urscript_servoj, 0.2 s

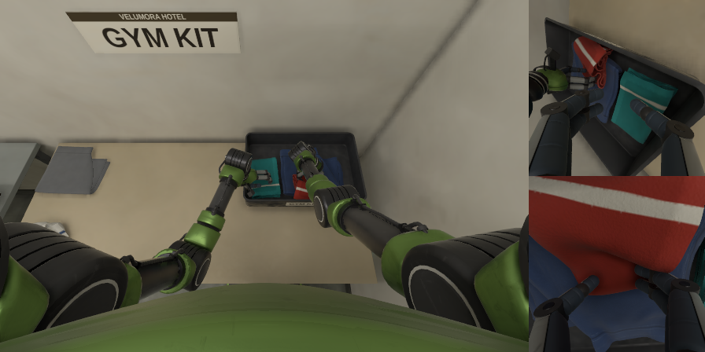R joints -9 26 36 -41 -74 -65, 561 -212 48, 0 0 -100, 0 100 0, 50, tips 0 -34 145, 12 33 146, -12 33 147. L joints -20 4 87 -2 -92 -55, 485 4 163, 16 -60 -79, -20 76 -62, 36, tips 0 27 146, 12 -26 146, -12 -26 147. Torso joints 844. Base. Head 0 64. Camera 96 0 1028, 44 0 -90, 0 -100 0
servoj([-0.1622, 0.4609, 0.6216, -0.7151, -1.2963, -1.1284]) # right
rq_move(155) # right
set_thumb([0.000, -0.034, 0.145]) # right
set_index([0.012, 0.033, 0.146]) # right
set_middle([-0.012, 0.033, 0.147]) # right
servoj([-0.3454, 0.0663, 1.5259, -0.0287, -1.6086, -0.9657]) # left
rq_move(181) # left
set_thumb([0.000, 0.027, 0.146]) # left
set_index([0.012, -0.026, 0.146]) # left
set_middle([-0.012, -0.026, 0.147]) # left
set_torso([0.844])
set_base([0.000, 0.000, 0.0000])
set_head([-0.0013, 1.1165])

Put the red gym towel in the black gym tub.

servoj([-0.1621, 0.4662, 0.6090, -0.7166, -1.2907, -1.1238]) # right
rq_move(152) # right
set_thumb([0.000, -0.035, 0.146]) # right
set_index([0.012, 0.034, 0.147]) # right
rq_move(182) # left
set_thumb([0.000, 0.027, 0.145]) # left
set_middle([-0.012, -0.026, 0.146]) # left
